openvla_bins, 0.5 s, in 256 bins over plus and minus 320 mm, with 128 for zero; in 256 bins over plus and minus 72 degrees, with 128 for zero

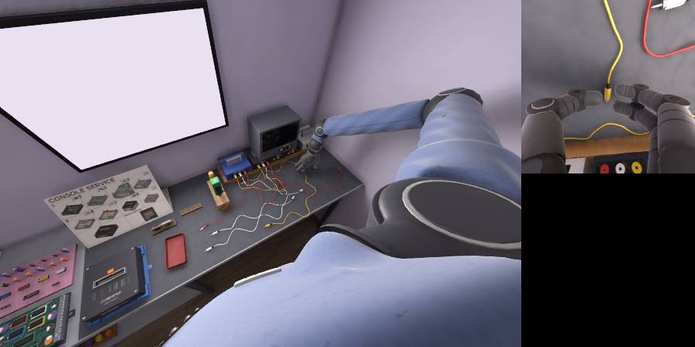R 294 -21 1150, -1 54 84, -97 19 -13, 16, tips 0 -20 158, 15 19 160, -15 19 160. Base. Head -29 52. Camera 925, 0 -62 -79

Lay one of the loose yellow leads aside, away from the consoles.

128 129 130 128 127 128 27 128 128 128 128 128 128 128 128 128 128 128 128 128 128
